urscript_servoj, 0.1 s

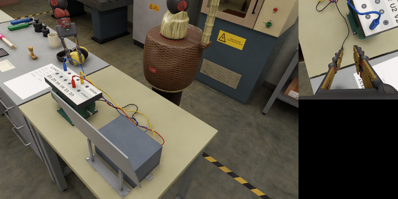R joints 30 34 15 89 29 53 56, 598 -208 172, 8 40 -91, 96 -28 -4, 33. Torso joints 334. Camera 1095 699 757, -60 -47 -65, -67 74 7
servoj([0.5307, 0.5994, 0.2673, 1.5588, 0.5074, 0.9228, 0.9801])
rq_move(191)
set_torso([0.334])

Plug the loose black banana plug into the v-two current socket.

servoj([0.4061, 0.5287, 0.2988, 1.6653, 0.2192, 0.6966, 1.2699])
